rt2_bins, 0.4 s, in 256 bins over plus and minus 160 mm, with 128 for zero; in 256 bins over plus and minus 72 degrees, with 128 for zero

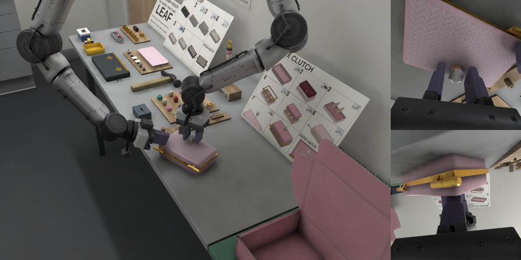R 169 -129 72, 19 89 -42, -98 21 -1, 0. L 205 -41 74, 0 0 -100, -82 -58 0, 34. Base. Camera 1148 -534 871, -72 38 -59, 47 89 1

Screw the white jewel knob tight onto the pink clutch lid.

0 128 128 128 128 128 128 255 128 128 128 128 128 195 164 128 128 128
